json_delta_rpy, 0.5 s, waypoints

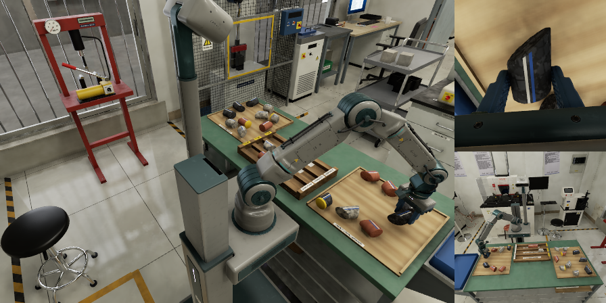R 533 -324 78, 1 0 -100, 26 97 0, 49. Base. Camera -386 -467 886, 46 65 -60, 81 -59 -1

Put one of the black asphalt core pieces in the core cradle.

{"arm": {"position": {"x": 3.0, "y": 135.5, "z": 38.7}, "rotation": {"roll": -0.1, "pitch": 0.6, "yaw": 24.0}, "grip": 0.35}}
